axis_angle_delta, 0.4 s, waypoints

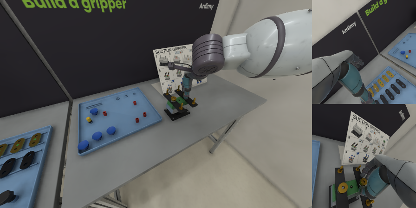R 621 -284 128, 3 -3 -100, 88 -47 4, 31, tips 21 32 153, 34 83 154, 9 84 155. L 505 547 357, 0 0 -100, -100 0 0, 119, tips 21 14 152, 30 -130 154, 6 -130 154. Base. Head -15 42. Camera 238 -22 441, 72 -19 -67, -26 -97 0

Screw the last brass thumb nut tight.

right position: -0.1 -0.2 0.0; rotation: 0.01 -0.02 1.00 38.7; gripper: 3.1; thumb: 0.0 0.1 0.0; index: 0.0 0.1 0.0; middle: 0.0 0.0 0.0
left position: -0.1 0.0 0.1; rotation: 0.53 0.85 0.03 0.2
base: 0.0 0.0 0.0
head: 0.1 0.0
